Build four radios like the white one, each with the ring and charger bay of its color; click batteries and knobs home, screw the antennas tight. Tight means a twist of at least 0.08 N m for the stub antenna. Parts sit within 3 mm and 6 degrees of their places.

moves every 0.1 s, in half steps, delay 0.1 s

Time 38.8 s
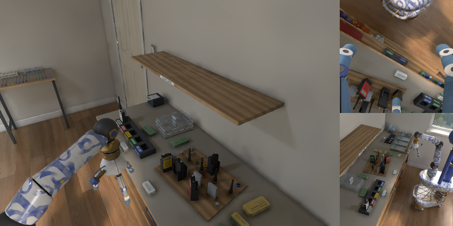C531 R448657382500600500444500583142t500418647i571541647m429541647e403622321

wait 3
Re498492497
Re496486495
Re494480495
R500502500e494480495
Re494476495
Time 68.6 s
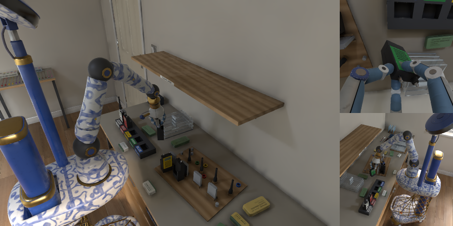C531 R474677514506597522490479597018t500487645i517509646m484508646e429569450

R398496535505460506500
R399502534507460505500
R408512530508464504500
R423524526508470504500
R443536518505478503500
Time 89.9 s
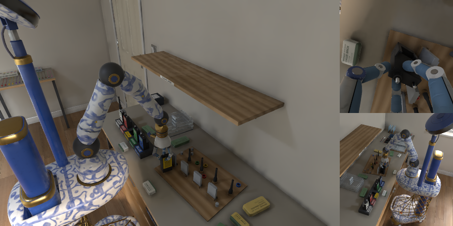C531 R485699467501600500590499544026t500481646i519511647m481511647e441572444

Rt500504500
Rt500504498i493496498m506497498
Rt500509495i485492493m515491493
R500496500t500510494i483491492m516491492
R500482500t500512493i482490490m518490490
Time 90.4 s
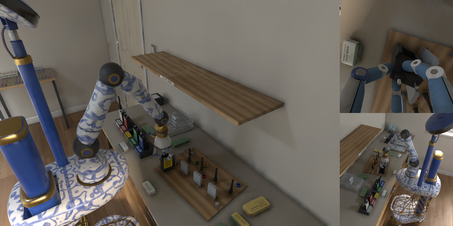C531 R485699467501600500590500544021t500485646i518510646m482510646e441573444

R498464501t500514492i479489488m520489488
R495446507i478489487m522489487
R487436516500502503500t500514492i476488485m523488486
R475438533500508503500t500516490i474486482m526487483
R466446553498512501500t500518489i471485479m529485480
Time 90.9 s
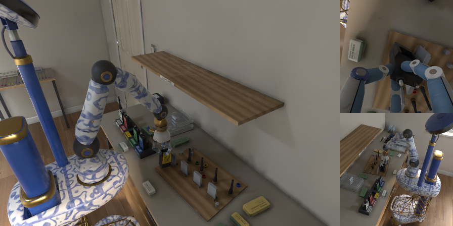C531 R484689468500600500590500543018t500488644i517508646m483509646e433569442

R459454574500520497500t500519488i470485478m530485479
R459460589502526496500t500519489
R458468598505530496500i470486479
R460476601505532496500
R457480601506534495500
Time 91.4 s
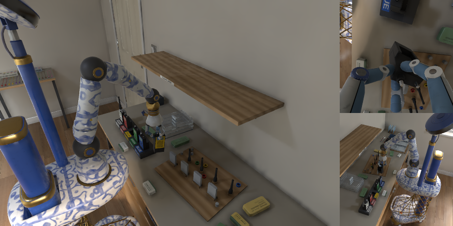C531 R474678488502600500597498525017t500489644i517508645m483509645e424567444

R456482602506534495500
R453486599508536497500
R452490597508538497500
R446492596507538499500
R444492596507538499500t500517490i469486479
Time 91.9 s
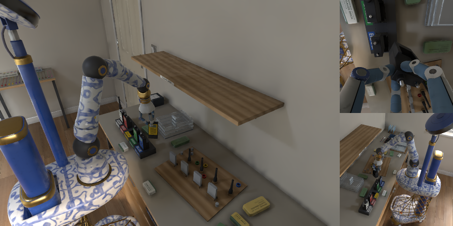C531 R462674514507600503600493493016t500489644i517508645m483509645e423568453

R441494593508538501500
R438494593507538502500
R435496588505540503500i469487478m531485478
R431502583502542503500
R426510574501544504500
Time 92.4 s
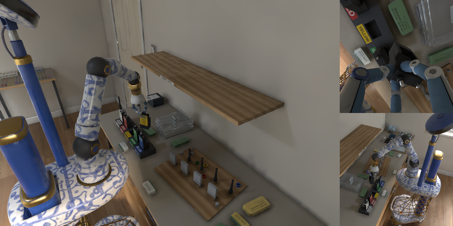C531 R446672539507600505591495459016t500489644i517508645m483509645e421573466

R426516561499548506500
R435526544497550505500
R447534527494550505500
R462544513492542503500
R471552505494534502500
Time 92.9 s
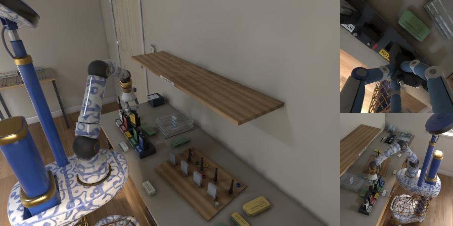C531 R429678553504600499566497425016t500489644i516508645m483509645e416581480

R483550501497520502500
R494540499498510501500e507514515
R499520498
Rt500516491i468487478m532486478
hold
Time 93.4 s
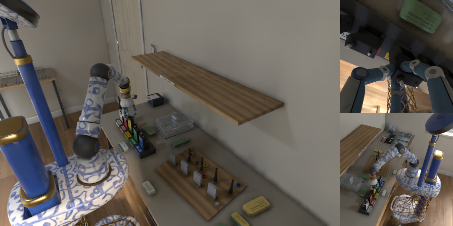C531 R425689554502600495552495415016t500489644i516508645m483509645e415586486

hold
hold
R500500500
R500502500499500498500
R497506502493500495500
R495508504491500492500
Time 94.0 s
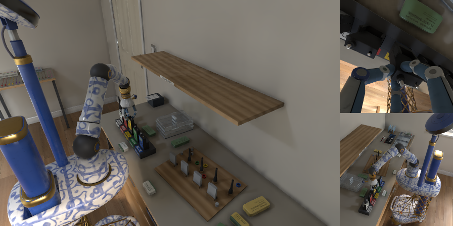C531 R424689554503600495552494415016t500489644i516508645m483509645e415586487

R495508507489500493500t500515491i467488477m532486476
R498508504
R498508501
R499508498
R499508498
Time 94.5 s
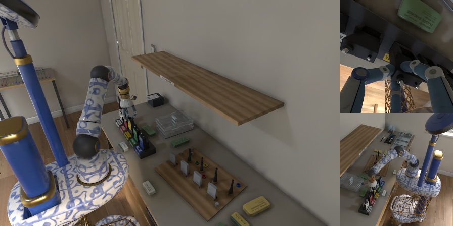C531 R424692554507599489551487415016t500489644i516508645m483509645e413590491

R500510500
R500512500
R500512500
R500510500t500514492m533486476
R502510499
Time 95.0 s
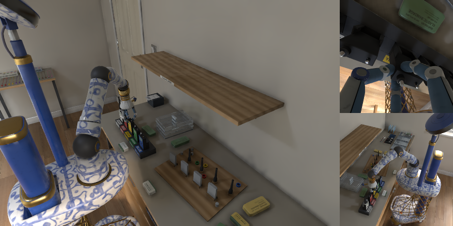C531 R424695555507599489552487415016t500489644i516508645m483509645e413591492

R502510499
R500510500
R499510498
R499508498
R500508500
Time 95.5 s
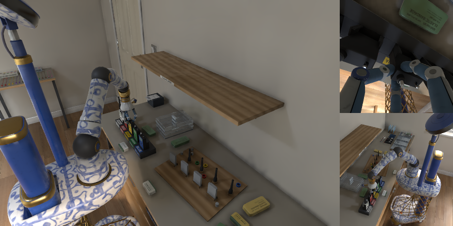C531 R424698554507599489552487415016t500489644i516508645m483509645e413593493

hold
R500498500
Rt500513493i466487476
hold
hold
hold
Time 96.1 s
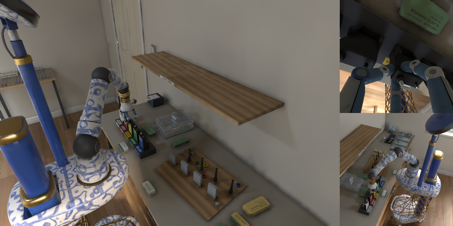C531 R424698554507599489552487415017t500489644i516508645m483509645e413593493

hold
R502500499499502498500t500512494i470486479m530486478
Rt500505497i485495492m516494492
R500500500t500499500i500501500m500500501
Ri500501500m499501500
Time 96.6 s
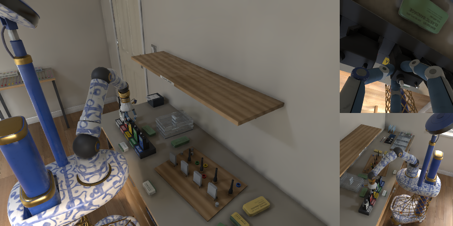C531 R424698554507599489551486415018t500488644i517508645m483509645e413593493

Rt500499500i501501500m499501500
R500498500t500498500i501501500m499501499
R500486500t500497500i502501500m498501500
R500468500t500497500m498501499
R502452499501498502500m499501500
R503442495501496502500t500495501i500501500
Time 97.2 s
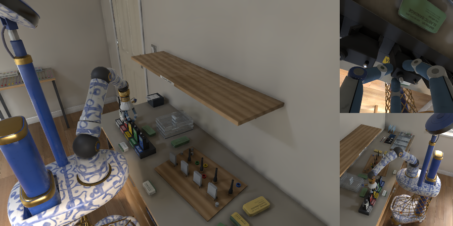C531 R424695554507599488551486415025t500484644i520510646m479510646e413592492

R516446485500488503500t500494502m501501501
R528454470500478503500t500494502i500502501
R547464450501464504500m500501501
R563472432499452506500
R574482420498446507500t500499500
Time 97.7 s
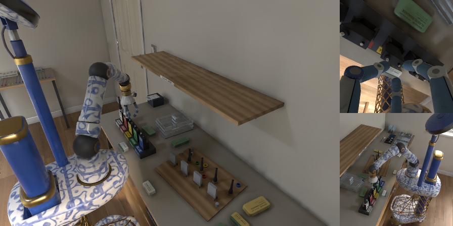C531 R429683548507599491564489424031t500477646i520512647m480512646e415583483

R578492418499442508500
R579498414501440507500t500499500
R579502414499440506500
R578504415498440504500
R578506415498440504500
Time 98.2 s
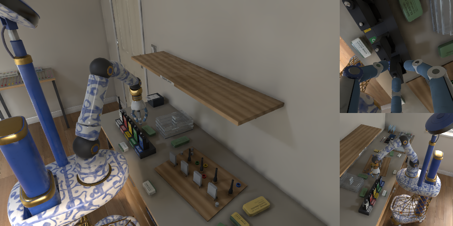C531 R450681527505600494594494466032t500476646i521512647m479512647e424574466

R579506414498440504500
R579508414500440503500
R578510415500440503500
R577508413500440503500
R578508415498440504500
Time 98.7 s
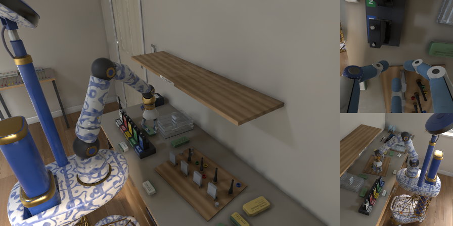C531 R470683504504600496598497520032t500476646i521512647m479512647e431571454

R578510415498440501500
R578510415498440501500
R577508413498440501500
R579508414498440501500
R578510415500440500500
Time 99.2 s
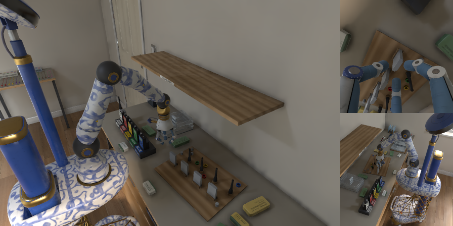C531 R491685482503600498574499567032t500476646i521512647m479512647e439572445

R578510415500440500500
R578510415500440500500
R579510416499440498500e548526449
R579512414499440498500e549528446
R577512413499440498500
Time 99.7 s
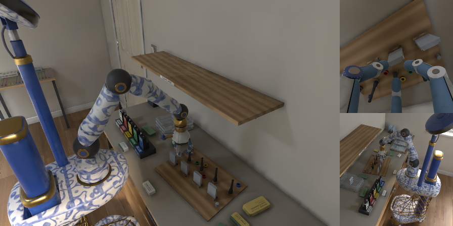C531 R511688460502600500528500596032t500476646i521512647m479512647e451577433

R578512415499440498500
R578514418499440498500
R578516415499442498500
R579518416499442498500
R577522420498442501500
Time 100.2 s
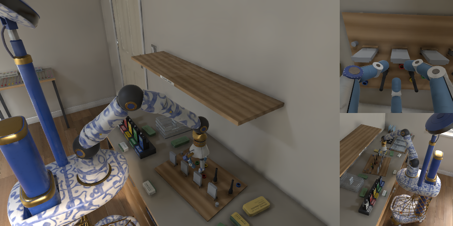C531 R532692437502600501475500597032t500476646i521512647m479512647e463587419

R569526429498448501500
R559530443498458501500
R538530464497472500500
R520528484497486500500
R508518497499494498500
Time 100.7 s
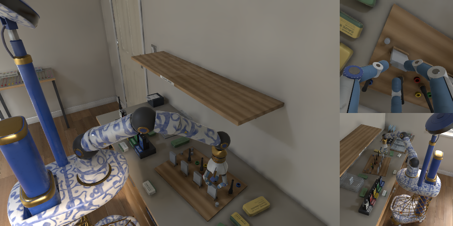C531 R548698420500600501438499579032t500476646i521512647m479512647e474604409

hold
hold
hold
hold
R501512502i499499500m501500500
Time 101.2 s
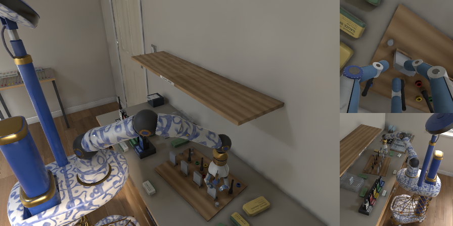C531 R549701420500600500436500577032t500476646i520512647m479512647e475605409

R501524502i500500499
R501530502
R500526500
R500516500
Ri500500501
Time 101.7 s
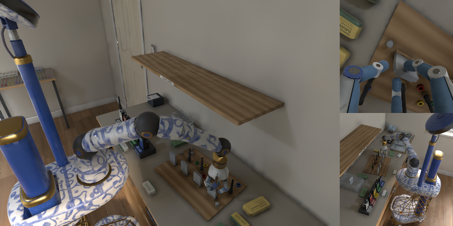C531 R550706420500600500436500577031t500476646i520512646m480512647e477608409

hold
hold
Rt500505500i496498500m504497500
Ri495497500
Ri495497500m504497500
Rt500505500i495497500m504497500
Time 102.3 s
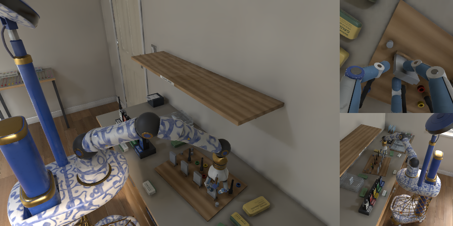C531 R550707420500600500436500577025t500479646i518511647m482510647e477608409

Ri495497500m504498500
Rt500505500i495497500m505498500
Rt500505500i499499499m501500500
Rt500505500
Rt500505500
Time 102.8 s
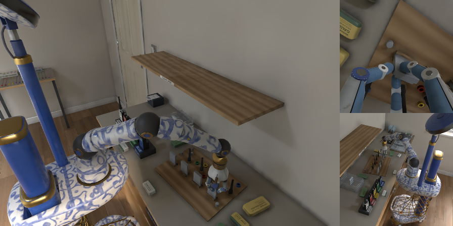C531 R549707420500600500436500577015t500486646i514507648m486508647e477608409

Rt500503498i491495496m509495496
Rt500510494i481490490m519489489
Rt500516489i473485482m527484481
R500492500t500518488i472486481m528485480
R500478500i473488482m528487481
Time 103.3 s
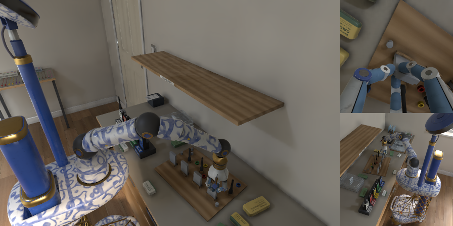C531 R550707420500600500436500577010t500489645i512505646m487506646e477608409

R497462500t500517490
R496448501
R485432507502504496500
R470418517504506489500
R454412529504508489500
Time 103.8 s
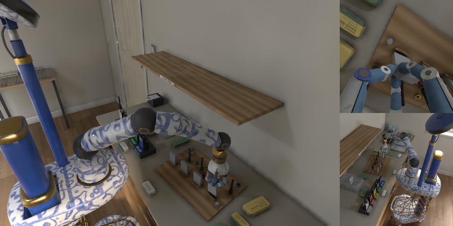C531 R548696421502600501437501578009t500490645i512505646m487506646e473602409

R444416545504508492500
R438430560503506498500
R432446572503506500500
R430460579
R428470583501504504500
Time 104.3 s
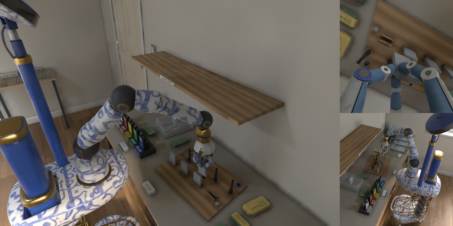C531 R534677433509600503442503582009t500490645i512505646m487506646e456582414

R426476584t500516490i472489482m528487480
R426480587501502504500
R426484587501502504500
R426486587
R428486586501500504500
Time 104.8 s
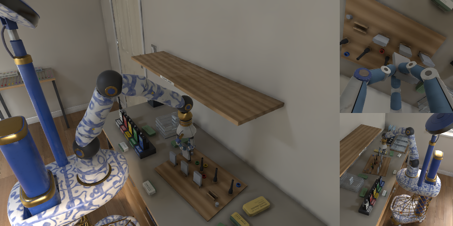C531 R515671455507600503444502583009t500491645i512506646m487506646e444572424

R425486585499502506500m529488480
R427488584499502506500
R428488586501500504500
R426490587501500504500
R428490586
